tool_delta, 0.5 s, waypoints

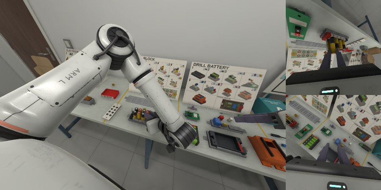R 423 334 245, -12 82 56, 98 0 21, 36. L 29 416 335, -33 57 75, -91 0 -41, 20. Base. Head 27 40. Camera 516, 0 64 77, 100 0 0

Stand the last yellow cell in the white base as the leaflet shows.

R500499500 L511500508500500500480 B500500500 E499500
